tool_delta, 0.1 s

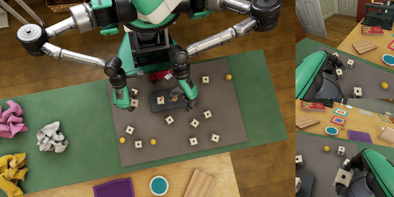R -61 916 106, 34 94 -6, -14 -1 -99, 16, tips 15 25 124, 15 66 125, 7 45 62, -10 42 56, -22 42 51. L 128 842 91, -31 83 -47, -84 -1 54, 38, tips 15 -10 124, 15 -83 125, 7 -44 74, -10 -41 66, -22 -40 60. Base. Camera 1865, 0 99 14, 100 0 0

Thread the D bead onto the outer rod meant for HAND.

R527499487493500518485t501512497i502489497m500500500r500500500l501499501 L498459526489498517501t500500500i500500500m500500500r500500500l500500500 B500500500
